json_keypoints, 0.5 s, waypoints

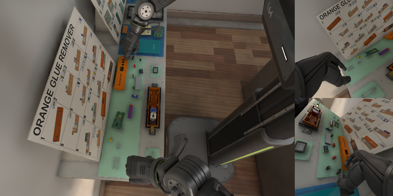R 455 -243 21, -1 0 -100, 60 80 0, 10, tips 14 23 91, 15 56 91, 6 36 62, -8 34 56, -17 33 50. L 382 220 128, 1 -21 -98, -100 0 -1, 9, tips 12 -24 105, 13 -55 105, 6 -36 62, -8 -34 55, -18 -32 50. Base. Camera 369 298 687, 1 -45 -89, -100 -6 2
{"right": {"points": [455.6, -242.5, 141.1, 446.0, -254.7, 21.1, 464.0, -230.5, 21.0], "thumb": [14.4, 23.4, 90.7], "index": [14.6, 56.1, 91.1], "middle": [5.5, 36.4, 62.3], "ring": [-8.1, 33.7, 55.7], "little": [-17.5, 33.2, 49.7]}, "left": {"points": [381.7, 244.4, 245.4, 367.7, 219.6, 127.9, 396.9, 219.5, 128.1], "thumb": [12.4, -23.7, 104.6], "index": [12.8, -55.0, 105.3], "middle": [5.7, -35.9, 61.8], "ring": [-8.3, -33.9, 55.4], "little": [-17.9, -32.3, 50.0]}, "base": [0.0, 0.0, 0.000]}

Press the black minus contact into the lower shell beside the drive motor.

{"right": {"points": [452.5, -240.8, 129.6, 443.0, -252.7, 9.7, 461.1, -228.4, 9.6], "thumb": [15.1, 22.5, 90.1], "index": [14.6, 56.2, 91.1], "middle": [5.5, 36.4, 62.4], "ring": [-8.1, 33.8, 55.8], "little": [-18.1, 33.3, 49.5]}, "left": {"points": [381.8, 244.3, 245.4, 367.7, 219.6, 127.9, 397.2, 219.5, 128.1], "thumb": [12.3, -23.3, 104.9], "index": [12.4, -54.3, 105.5], "middle": [5.6, -36.2, 61.3], "little": [-17.5, -32.3, 49.7]}}
